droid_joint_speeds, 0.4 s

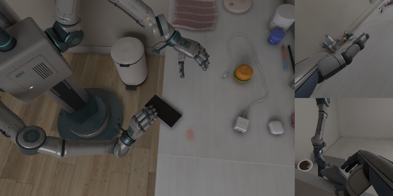R joints 75 -7 61 48 -133 84 3, 519 279 4, 5 100 -3, 0 3 100, 42, tips 15 19 122, 21 76 123, 4 76 123, -12 77 120, -28 79 107. L joints 170 17 -41 116 -67 13 45, 485 533 48, 24 12 -96, -86 -43 -27, 36, tips 113 -53 55, 22 -103 119, 4 -105 123, -12 -106 119, -29 -101 98. Torso joints 554. Camera 768 135 766, -37 20 -91, 63 78 -8

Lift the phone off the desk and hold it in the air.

[-0.08, -0.26, -0.04, -0.38, 0.00, 0.02, 0.12, 0.55, 0.000, 0.000, 0.000, 0.000, 0.000, 0.000, 0.000, 0.000, 0.000, 0.000, 0.000, 0.000, 0.000, 0.000, 0.000, 0.00, 0.00, 0.00, 0.00, 0.00, 0.00, 0.00, 0.61, 0.000, 0.000, 0.000, 0.000, 0.000, 0.000, 0.000, 0.000, 0.000, 0.000, 0.000, 0.000, 0.000, 0.000, 0.000, -0.001]
